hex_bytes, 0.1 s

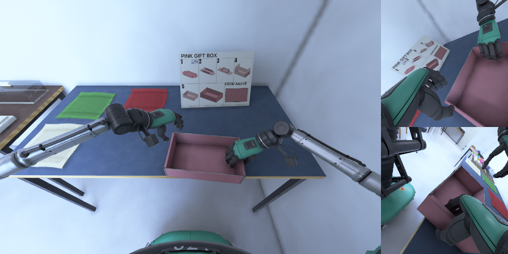R 195 545 284, -5 100 -1, -100 -5 -8, 34, tips 15 22 124, 21 71 125, 4 71 125, -12 72 122, -27 73 109. L -66 422 352, 17 97 16, -68 23 -69, 51, tips 15 -14 124, 21 -80 125, 4 -80 125, -13 -80 122, -28 -82 109. Base. Head 0 44. Camera 576, 0 74 67, 100 0 0

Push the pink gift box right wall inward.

800800800800800800BA580181F8008007E08008007E68008007E08007FA7E5800800800800800800800790800800800800800800800800800800800800800800800800800800800800
